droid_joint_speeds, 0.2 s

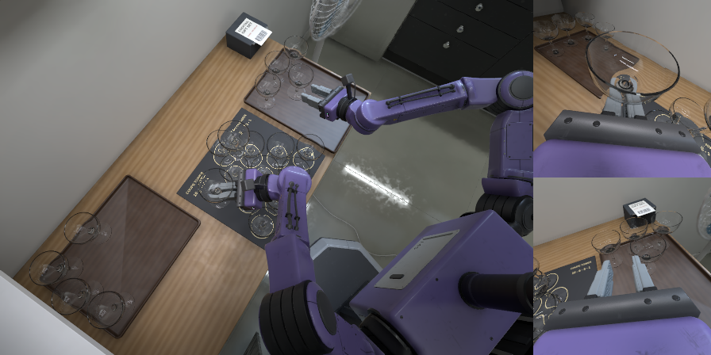R joints 117 45 56 112 15 56 79, 652 -154 149, 90 11 -42, 12 -99 0, 36. L joints 143 15 31 113 44 96 103, 566 264 169, 59 69 -42, 76 -65 0, 11. Torso joints 699. Base. Camera 353 324 910, 21 -24 -95, -63 -77 6

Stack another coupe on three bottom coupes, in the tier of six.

[-0.04, 0.23, -0.08, -0.09, -0.03, -0.17, -0.03, 0.62, 0.01, -0.41, 0.38, -0.11, 0.26, 0.22, -0.08, 1.00, 0.000, 0.000, 0.000, 0.00]
